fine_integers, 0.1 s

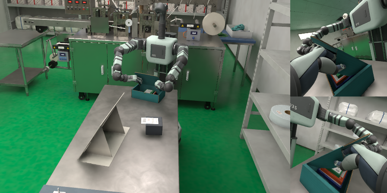R 464 -50 933, -67 24 -70, -16 88 46, 7, tips 10 38 102, 18 46 106, 2 71 106, -15 70 106. L 474 152 930, -68 -22 -70, 19 87 -45, 0, tips 14 -33 104, 18 -44 106, 4 -41 103, -10 -36 101. Base. Camera 2385 793 1814, -83 -33 -44, -39 92 3
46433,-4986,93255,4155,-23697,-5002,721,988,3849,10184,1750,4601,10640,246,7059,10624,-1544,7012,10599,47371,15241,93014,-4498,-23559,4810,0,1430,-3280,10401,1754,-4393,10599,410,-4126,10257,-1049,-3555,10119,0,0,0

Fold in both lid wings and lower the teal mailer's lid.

46327,-5200,92896,4147,-23535,-4951,0,1486,5950,9016,1550,2201,9440,234,7120,10613,-1548,7078,10596,47421,15386,92919,-4471,-23457,4882,0,1130,-5980,9101,1454,-1993,9399,415,-3848,10085,-949,-3355,9919,-5,-1,-4
